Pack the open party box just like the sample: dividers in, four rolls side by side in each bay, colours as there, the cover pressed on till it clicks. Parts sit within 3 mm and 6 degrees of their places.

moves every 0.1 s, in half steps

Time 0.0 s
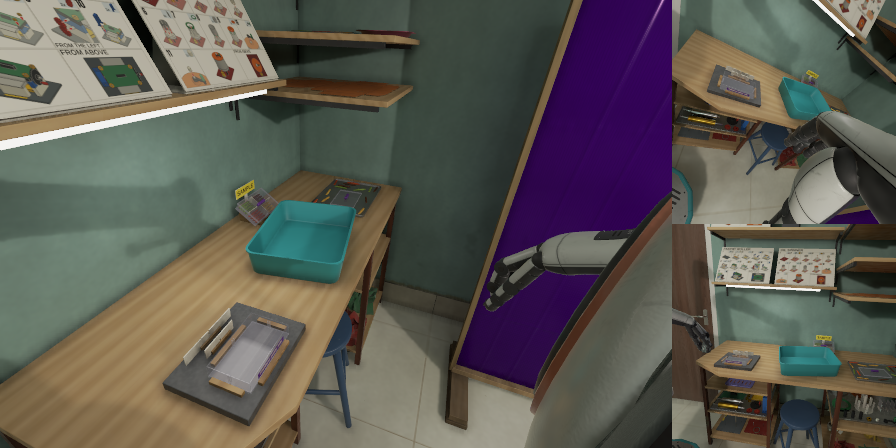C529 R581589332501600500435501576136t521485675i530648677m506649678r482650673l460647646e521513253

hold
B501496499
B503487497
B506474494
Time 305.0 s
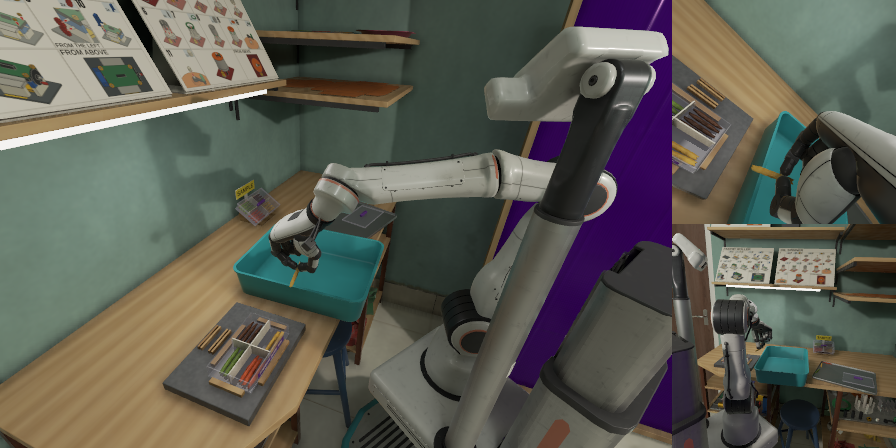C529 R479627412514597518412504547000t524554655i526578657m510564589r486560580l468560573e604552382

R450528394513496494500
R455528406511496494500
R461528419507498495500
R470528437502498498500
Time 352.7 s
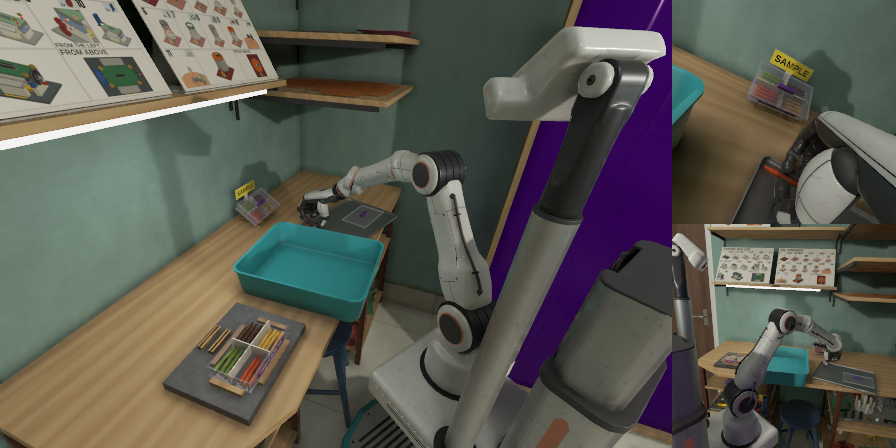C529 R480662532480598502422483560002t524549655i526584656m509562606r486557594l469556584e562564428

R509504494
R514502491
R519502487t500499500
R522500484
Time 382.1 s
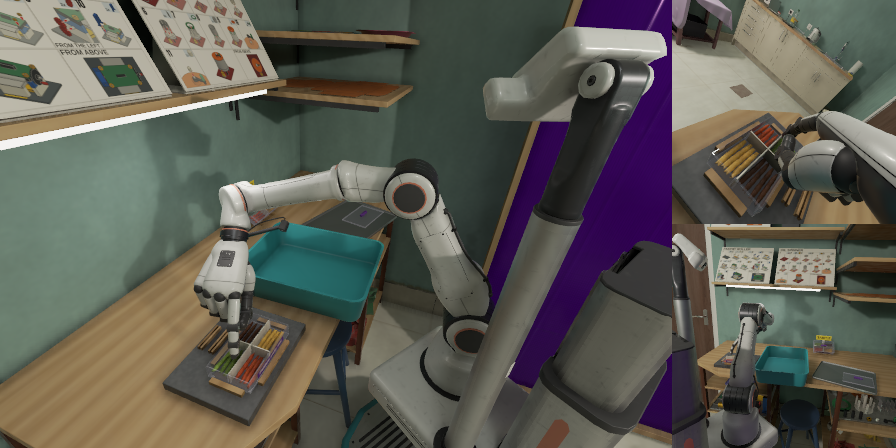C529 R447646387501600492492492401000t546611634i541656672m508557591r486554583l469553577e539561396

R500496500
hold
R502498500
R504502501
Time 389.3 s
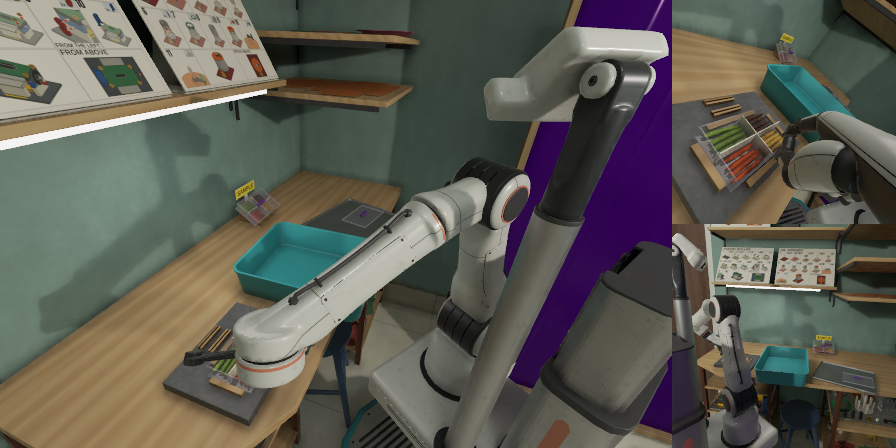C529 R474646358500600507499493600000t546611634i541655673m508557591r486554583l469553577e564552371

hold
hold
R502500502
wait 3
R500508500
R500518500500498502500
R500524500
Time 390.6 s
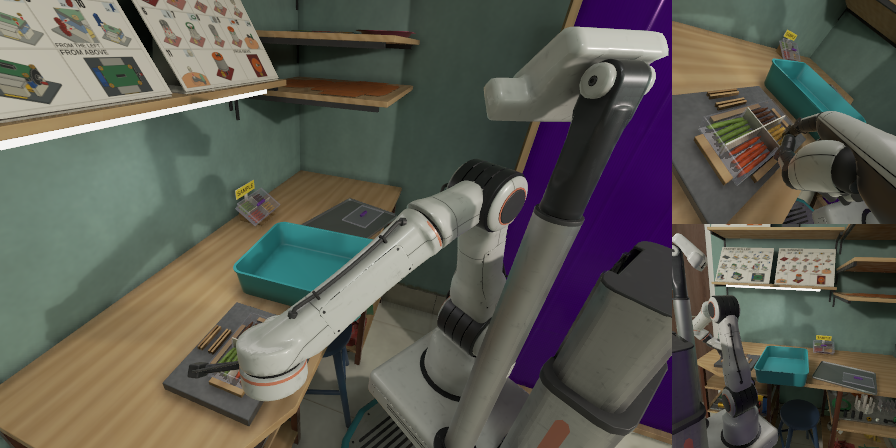C529 R474652358499600507498493600000t546611634i541656673m508557591r486554583l469553577e563552370

R502500502
hold
Ri499501500
hold
R502500500
hold
Ri500500499
R500500502
Ri500499500
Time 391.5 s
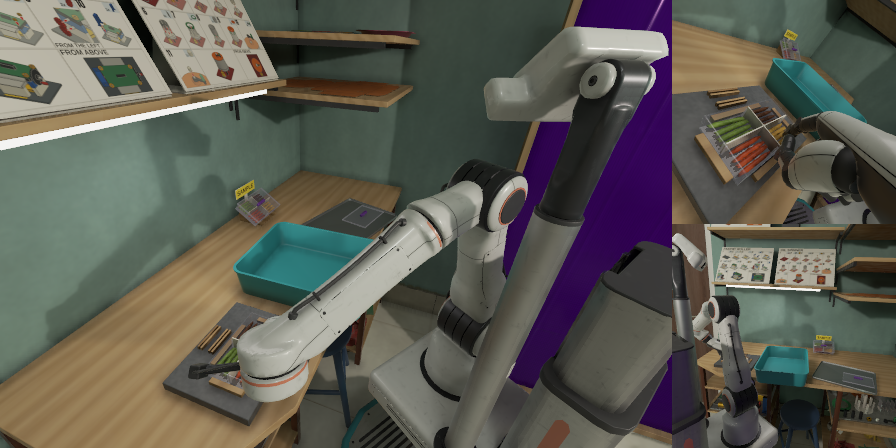C529 R474653358499600507498493600000t546611634i541656672m508557591r486554583l469553577e562552370

hold
hold
hold
R502500500
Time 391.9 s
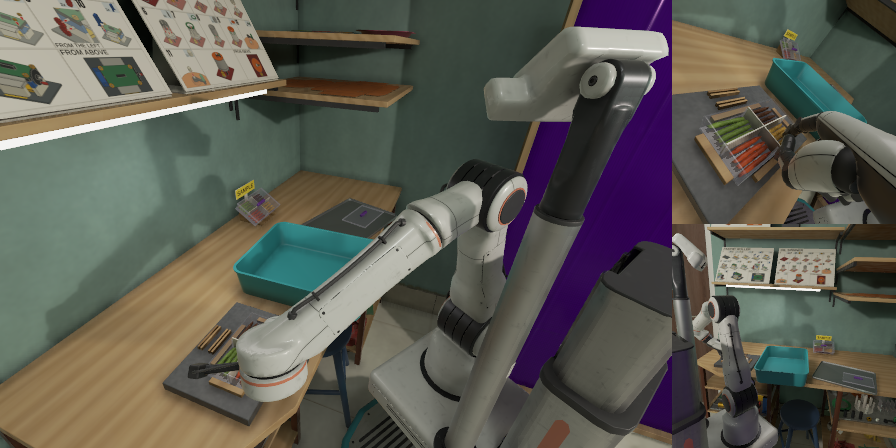C529 R474653358499600507498493600000t546611634i541656672m508557591r486554583l469553577e562552370

hold
R502502502
R502500502
hold
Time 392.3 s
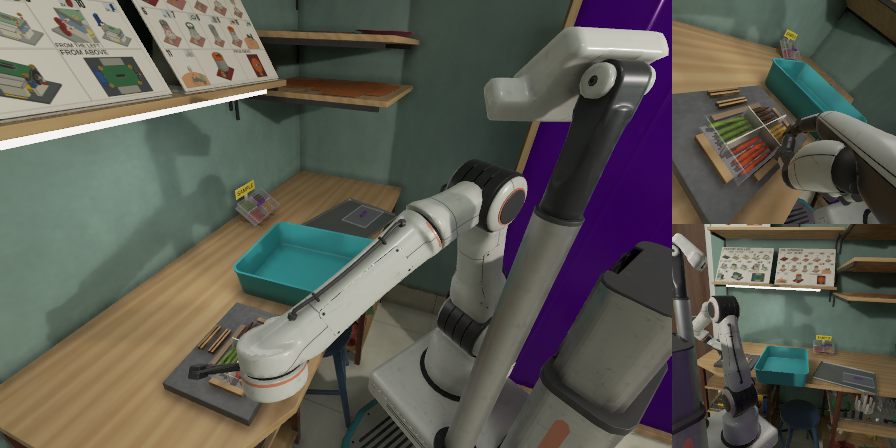C529 R474653358499600508498492600000t546611634i541656672m508557591r486554583l469553577e562552370

hold
R500500500
hold
R500500498
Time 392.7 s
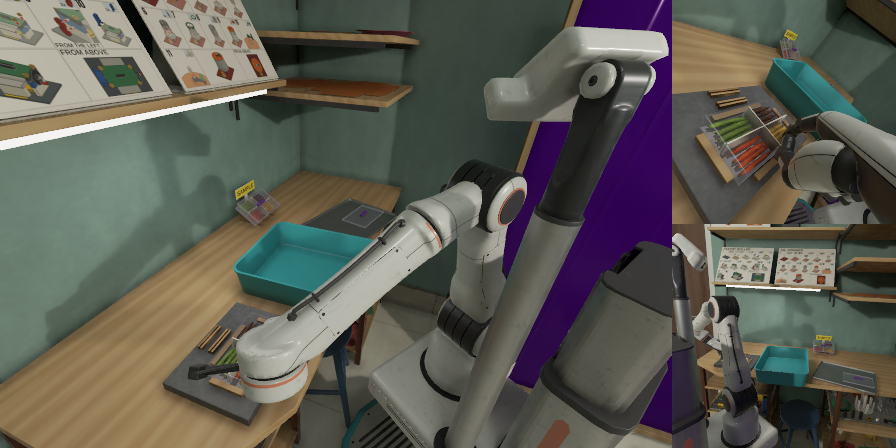C529 R474653358499600508498492600000t546611634i541656672m508557591r486554583l469553577e562552370

Ri500499501
R500498500
R502494500
R502486500
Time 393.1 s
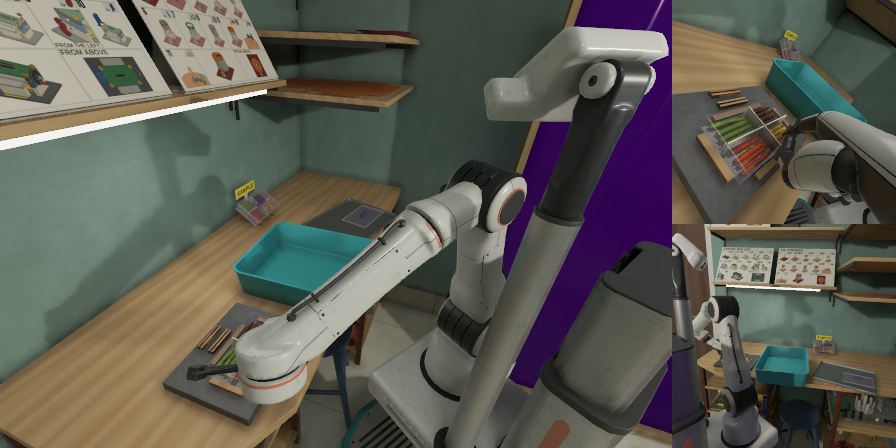C529 R474652358499600508498492600000t546611634i541656673m508557591r486554583l469553577e562552370

R502476502
R502468502
R500466500
R500476500i500500499
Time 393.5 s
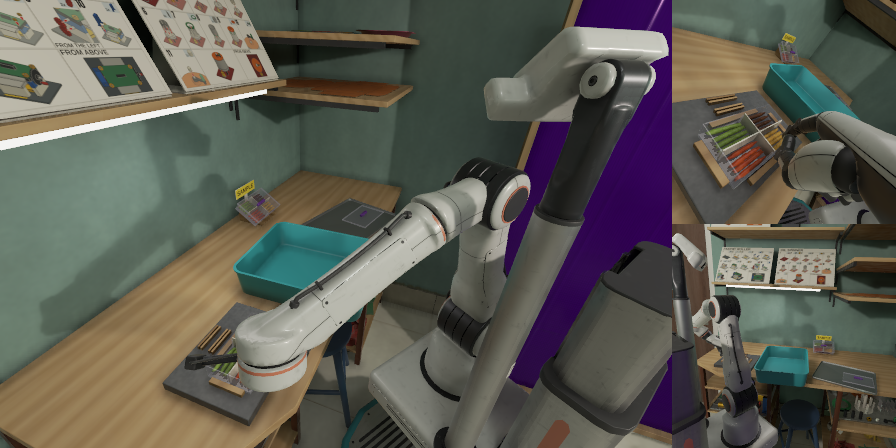C529 R474646358499600507498493600000t546611634i541655673m508557591r486554583l469553577e564552371

hold
hold
R489498506i500501500
R476494509
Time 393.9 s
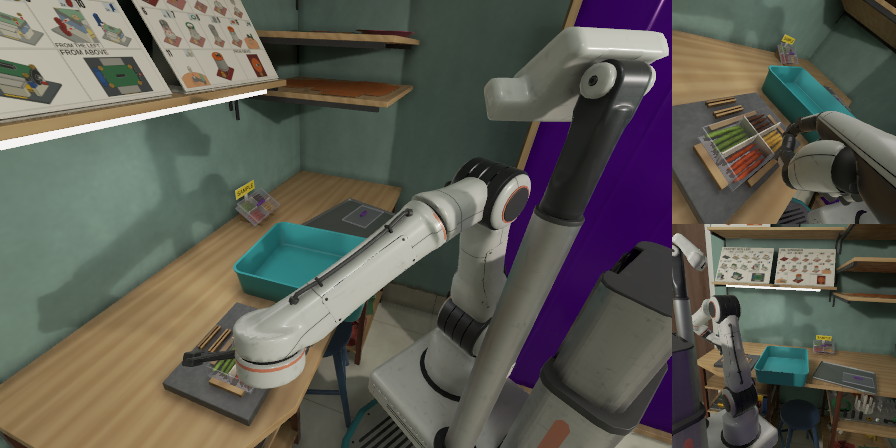C529 R473645358499600507498493600000t546611634i541656672m508557591r486554583l469553577e564552371

R461496513500502498500
R454500515
R458506516
R471508511
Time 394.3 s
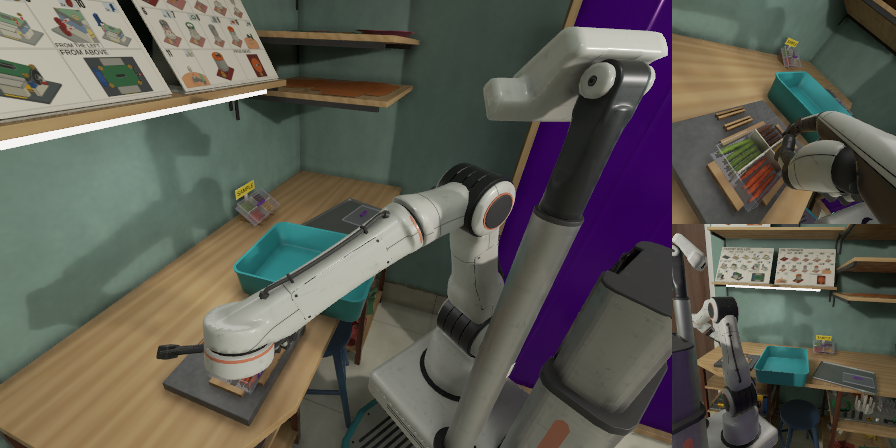C529 R464646361501600508499492600000t546611634i541656672m508557591r486554583l469553577e557554369

R485504505
hold
R502498502
hold
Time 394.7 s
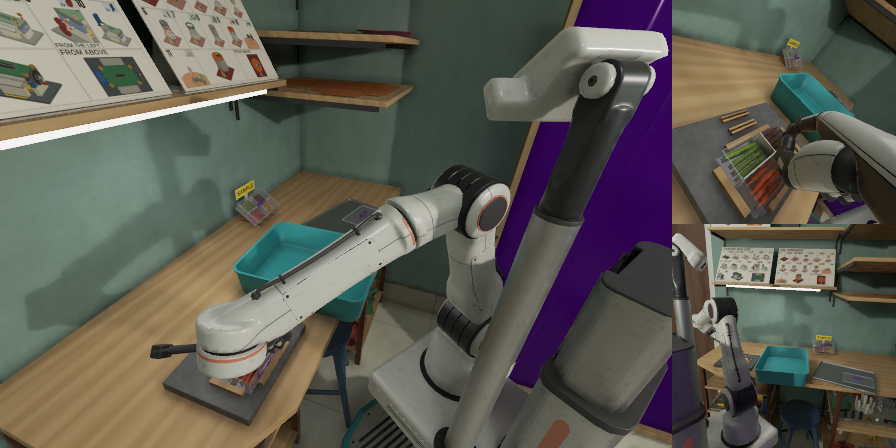C529 R462646361500600508499492600000t546611634i541656672m508557591r486554583l469553577e555555369

R502502500
R500510500
R500520500
R502524500
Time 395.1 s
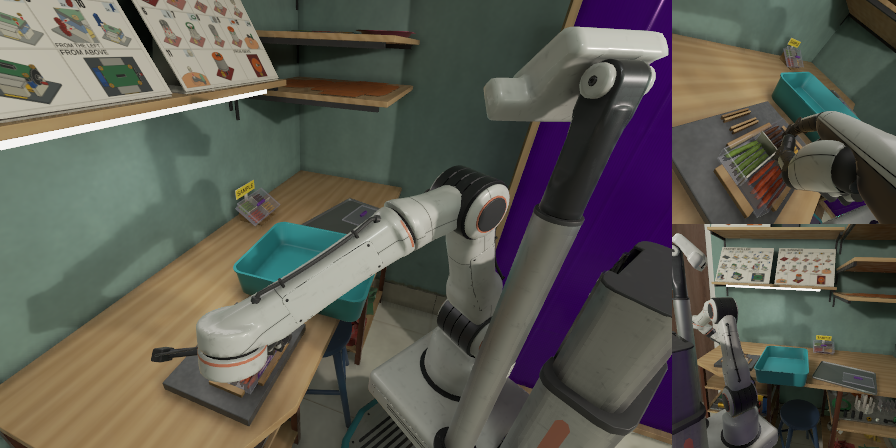C529 R461649361500600508499492600000t546611634i541656672m508557591r486554583l469553577e555555368

R502522500500500502500
R502516500
R502510500
R500504500
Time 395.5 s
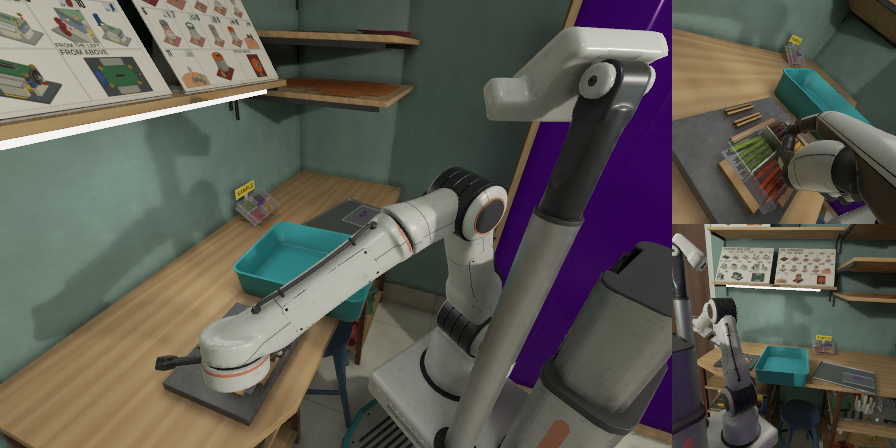C529 R461653361499600508499492600000t546611634i541656672m508557591r486554583l469553577e554555368

hold
R502500502
hold
hold
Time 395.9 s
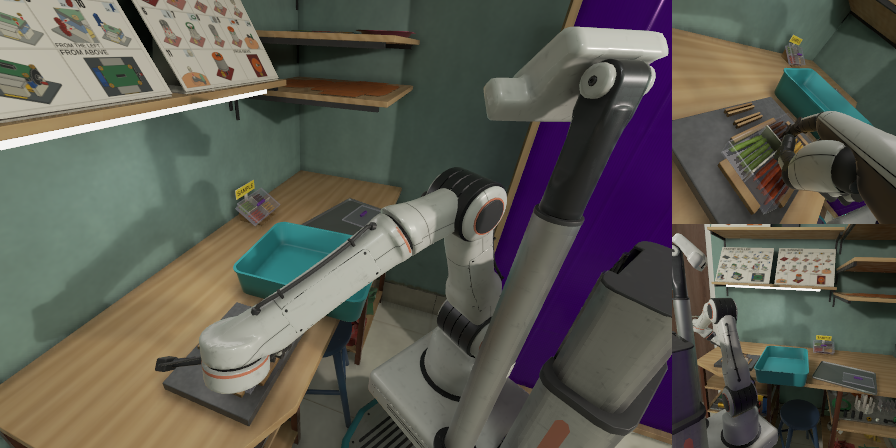C529 R461653361499600508499492600000t546611634i541657672m508557591r486554583l469553577e554555368

R502500500
Ri500499501
hold
hold
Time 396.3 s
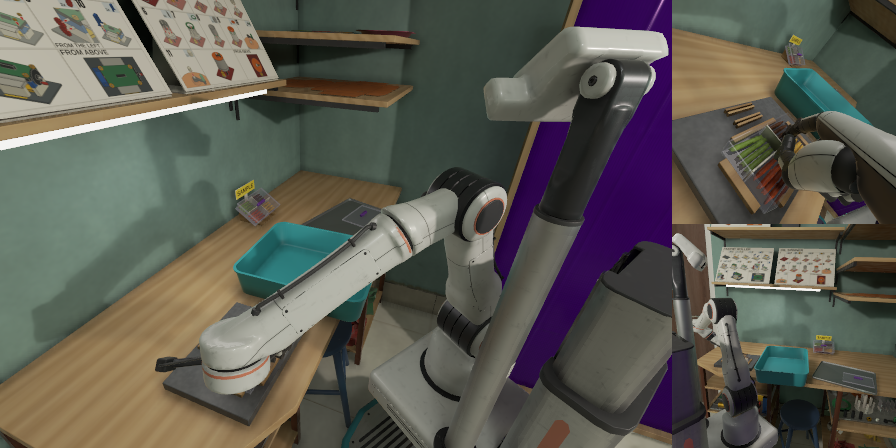C529 R461653361499600508499492600000t546611634i541657672m508557591r486554583l469553577e554555368

R502502502i500499500
hold
hold
R502500502i499498500
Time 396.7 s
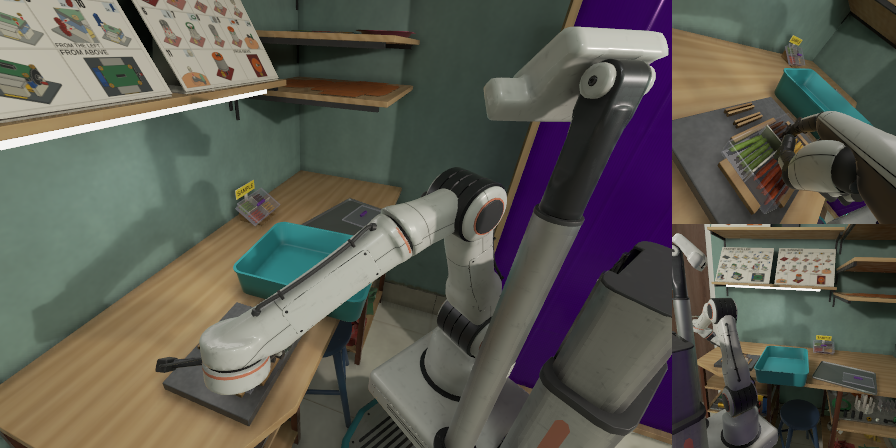C529 R461653361499600508498492600000t546611634i541657672m508557591r486554583l469553577e554555368

R503500505
hold
R502498502i499499501
R502496502i499498501
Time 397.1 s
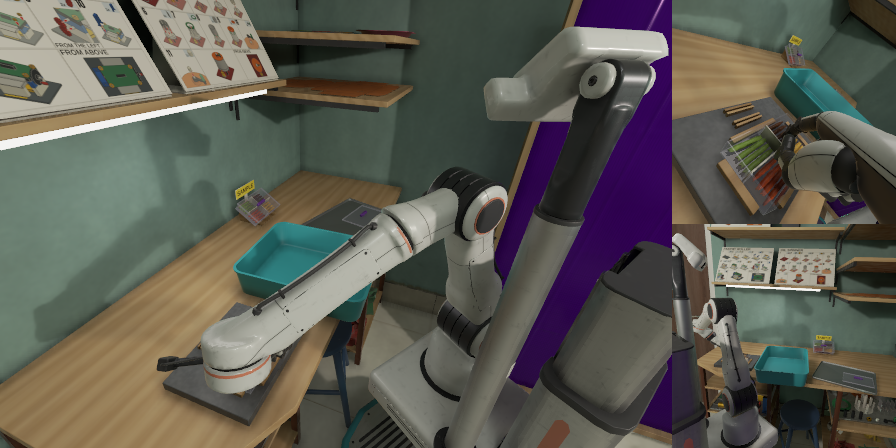C529 R462653362499600508498492600000t546611634i541655672m508557591r486554583l469553577e554555368

R502490502i500499501
R502480502
R500470500i500501500
R500464500
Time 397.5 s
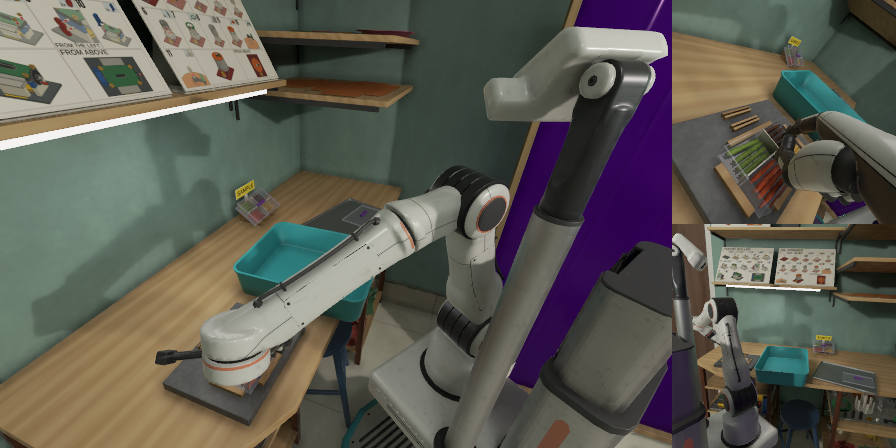C529 R462649362499600508499492600000t546611634i541655673m508557591r486554583l469553577e555555369

R502472500i500501499
hold
hold
R489500504504506509500
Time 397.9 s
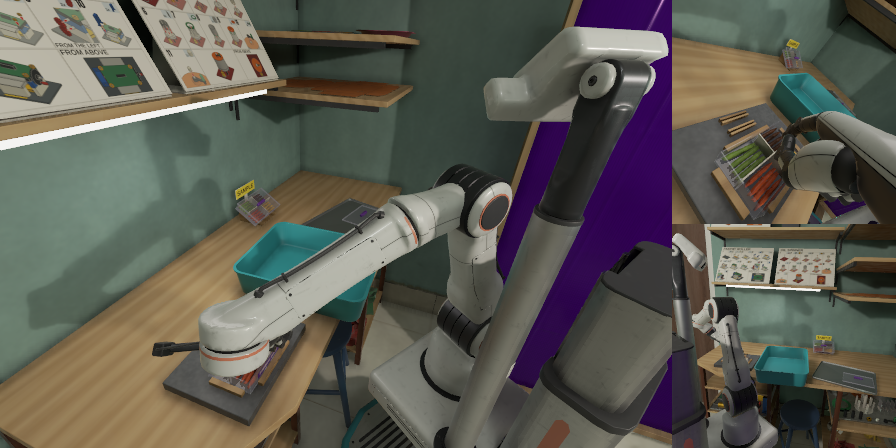C529 R462646362499600508499492600000t546611634i541656672m508557591r486554583l469553577e556554369

R478500506506514520500
R470508508510520531500
R466514509515526538500
R464518507517528540500
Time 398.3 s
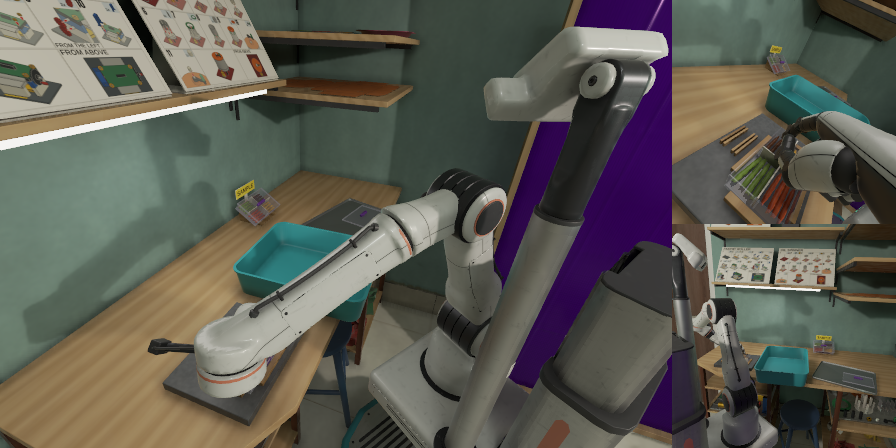C529 R454647364480597517515486598000t546611634i541656672m508557591r486554583l469553577e552556366

R462518507517526540500
R468518506516522532500
R477518504512516521500
R487512504506506511500
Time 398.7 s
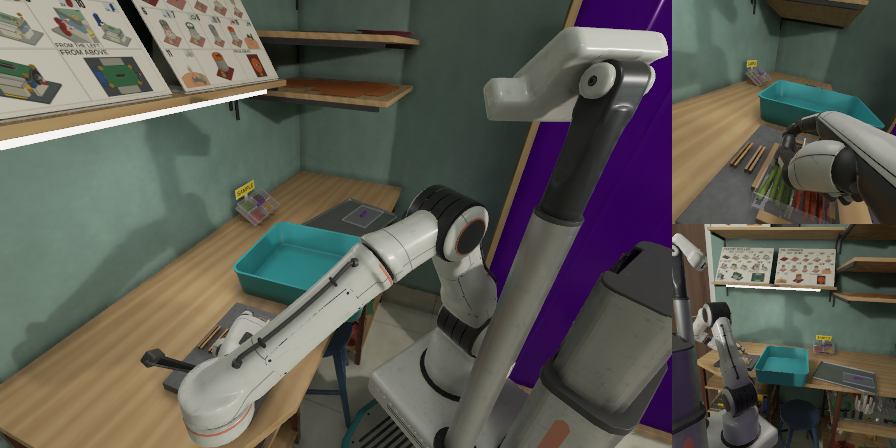C529 R446651365463587532535481592000t546611634i541656672m508557591r486554583l469553577e544561360

hold
R502498502500500500500
hold
hold
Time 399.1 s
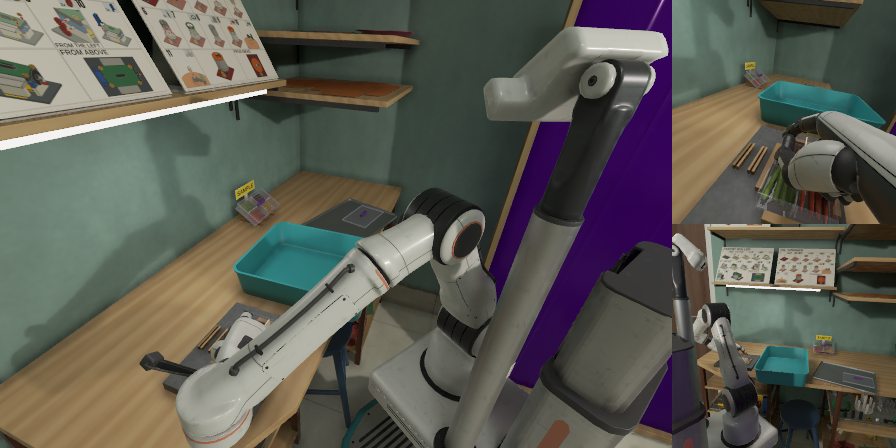C529 R445652366462586533536481591000t546611634i541656672m508557591r486554583l469553577e544562360

R507508497
R511518496502500500500
R509522498
R502520500
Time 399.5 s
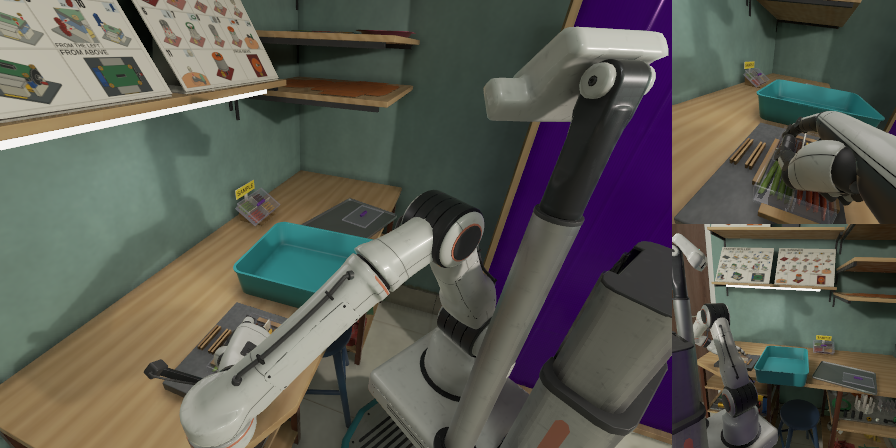C529 R447655365461586534536480591000t546611634i541656672m508557591r486554583l469553577e543562359

R496514501
R491512504
R491514504
R493516505l501499502
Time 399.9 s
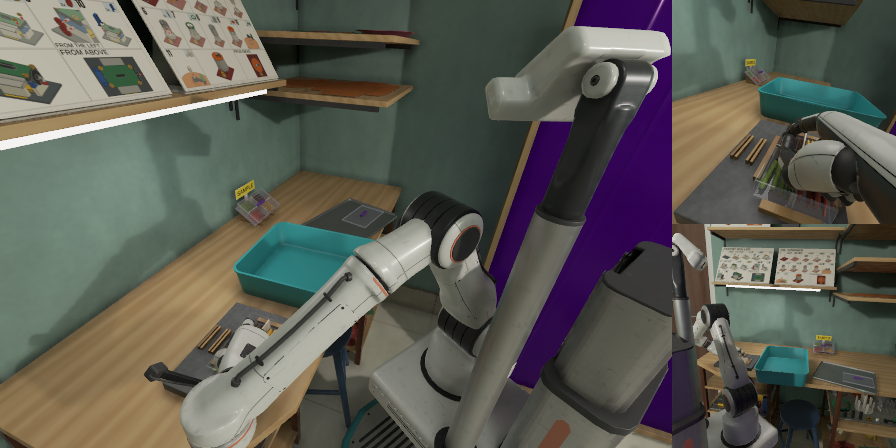C529 R447656365462587533535480591000t546611634i541656672m508557591r486554583l468554575e542563359

R493516505
Rl502499503
Rl502499504
hold
R495510507502504502500l502499505
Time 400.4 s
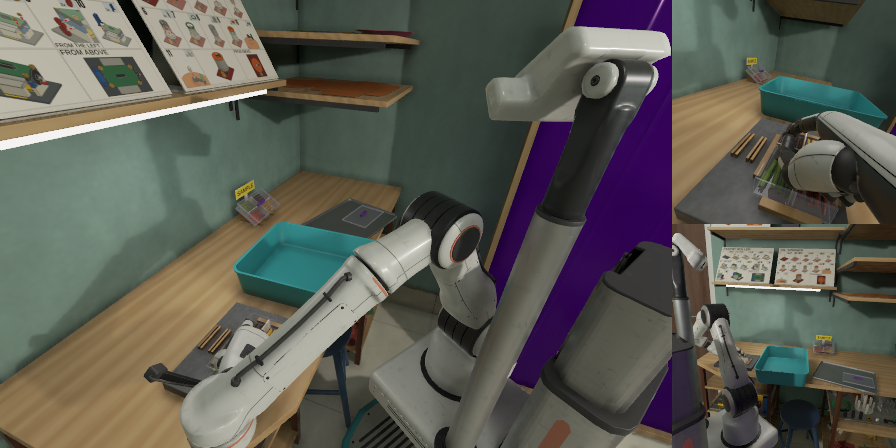C529 R447657364463587532535481592000t546611634i541656672m508557591r486554583l468553575e542563359

R497506505499504494500r501499500l503500505
R499500504495502485500
R499494504494502480500
R499492506492502476500r500500499
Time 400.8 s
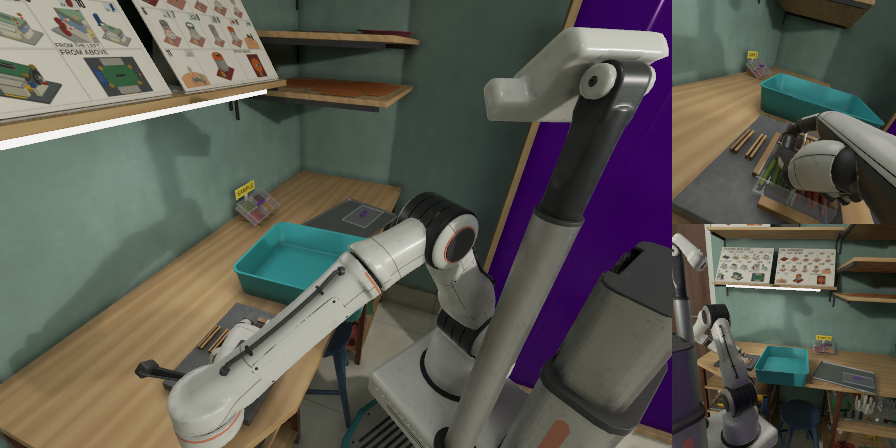C529 R447657365473592529533480592000t546611634i541656672m508557591r487553584l470553580e541563359

R500492502491502474500l500500499
R502492500491502476500r499501500l500500498
R502492500491500476500l499500498
R500492502491500476500
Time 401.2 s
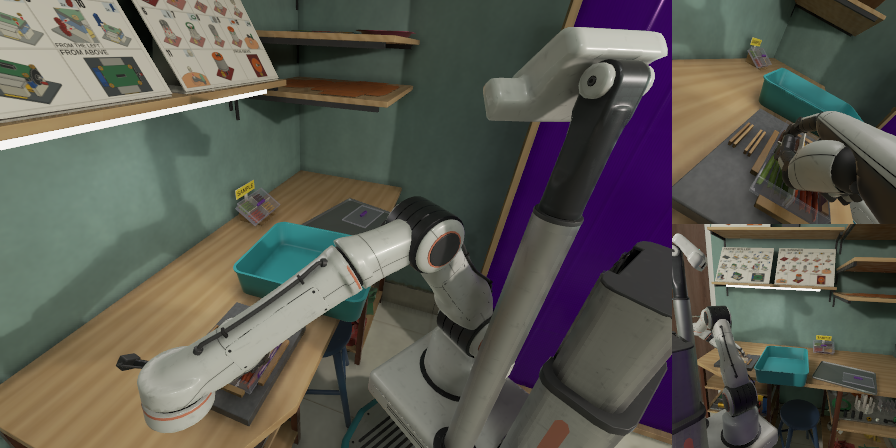C529 R448655364492597523530481593000t546611634i541656672m508557591r486554583l470553578e536566360

R500492502489500475500
R500494500489500473500
R500492502491500474500
R500494500492500478500
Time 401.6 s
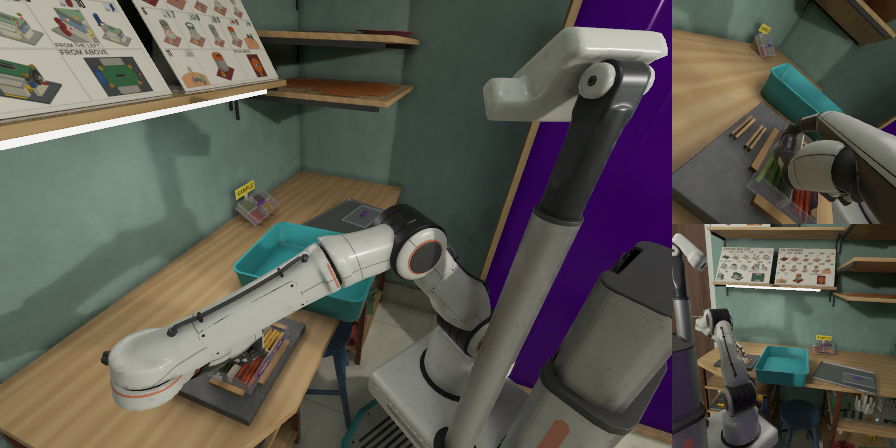C529 R449654364511598515527482595000t546611634i541656672m508557591r486554584l469553578e530570360

R500494500494500487500
R502494500
R506486501
R506476499500500500500
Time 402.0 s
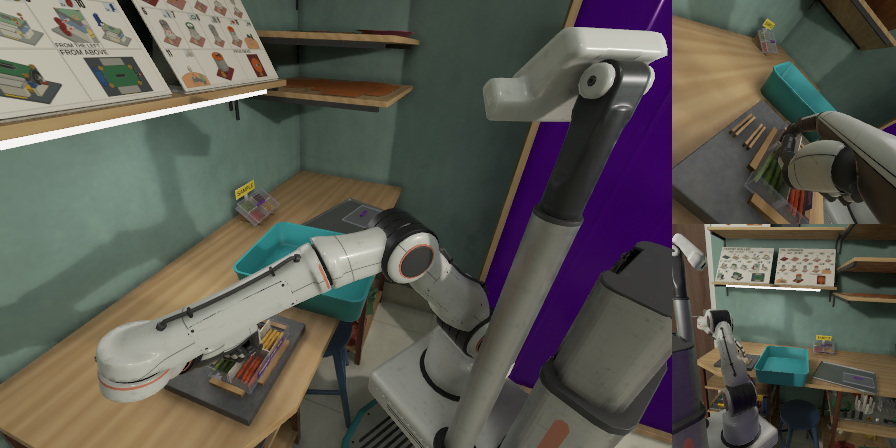C529 R449652364517598513526483595000t546611634i541656672m508557591r486554584l469553578e528571360

R504468499
R504466501
R504478501
hold
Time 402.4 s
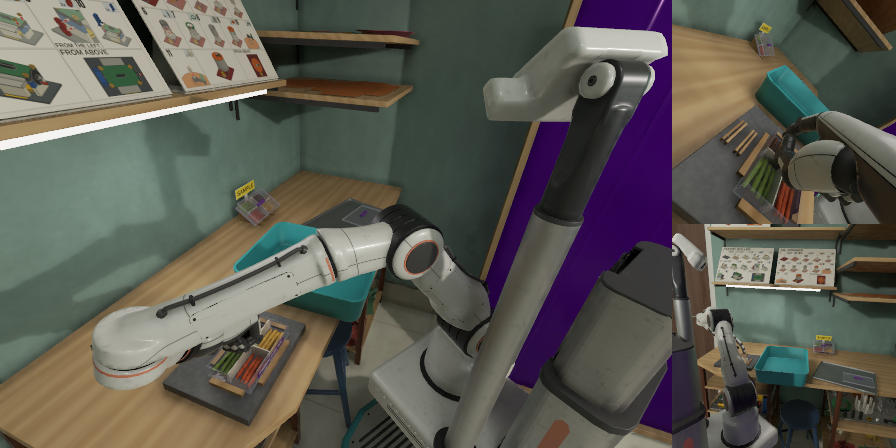C529 R450646364517598513526483595000t546611634i541656672m508557591r486554584l469553578e530570361

hold
hold
R503486507500496500500
R505474515498490502500
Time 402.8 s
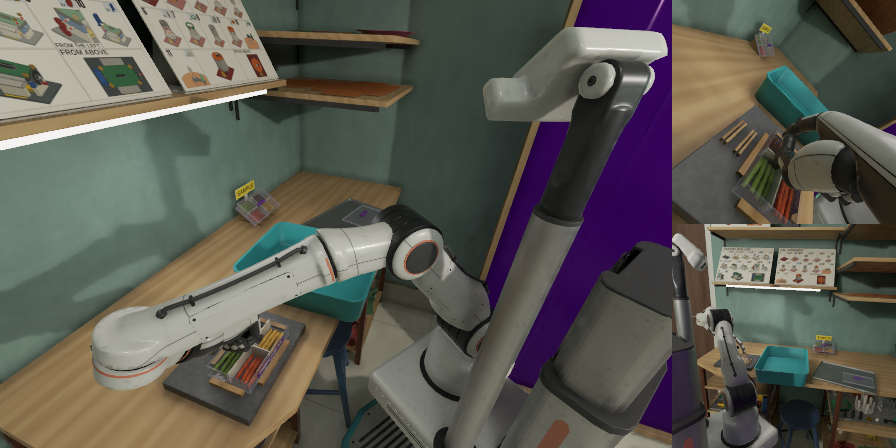C529 R450645364517598513525483595000t546611634i541656672m508557591r486554584l469553578e530570361

R510466531493480503500
R514466544489470504500
R517468550485462503500
R516474552483458503500
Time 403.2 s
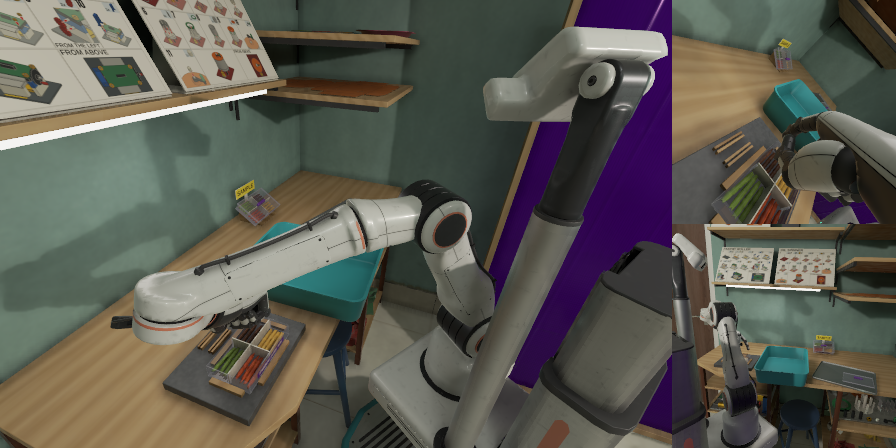C529 R452639372513599509504491599000t546611634i541656672m508557591r486554584l469553578e543560368

R514478552483456503500
R514480552485456503500
R514480552485456501500
R514480552484456499500
